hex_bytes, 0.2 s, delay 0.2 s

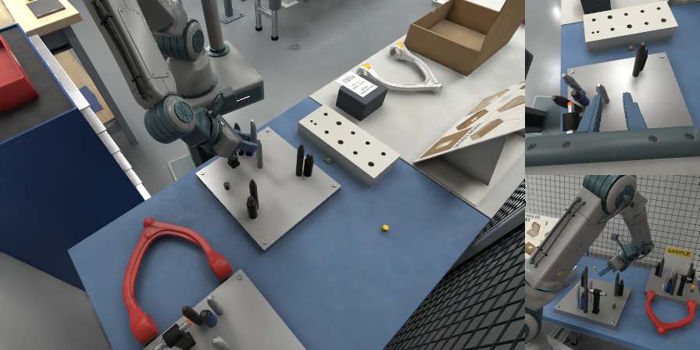R -59 530 474, 55 74 40, 58 1 -82, 29. Camera 711, -4 81 58, 100 4 0

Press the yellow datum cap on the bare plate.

8A09DA93479F7B8881BD4
